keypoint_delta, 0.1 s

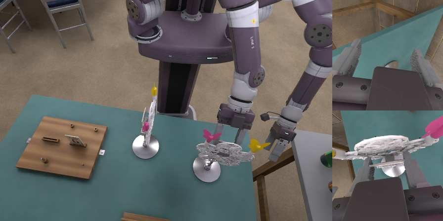R 227 564 244, -12 81 -58, -98 1 22, 55. L 472 733 284, -26 76 -60, -30 -65 -70, 92. Base. Camera 829, 5 84 54, 100 -6 0

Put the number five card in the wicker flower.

R501502500494500500503499498 L500500500
